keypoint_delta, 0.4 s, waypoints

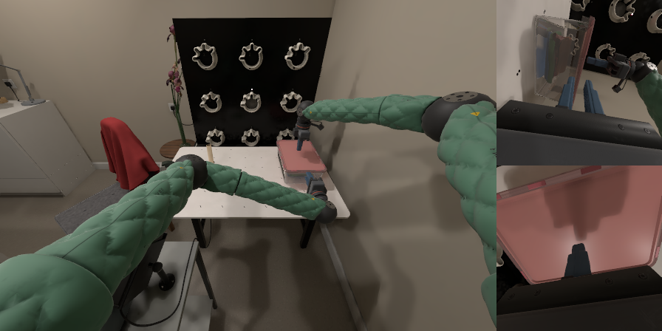R 274 508 836, 0 100 1, 1 1 -100, 0. L 278 543 639, -1 3 100, 0 -100 3, 18. Base. Head 2 36. Camera 643, 0 60 80, 100 0 0

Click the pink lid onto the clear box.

R498468496502499540503499457 L486469487506471503506550494 B500500500 E500500
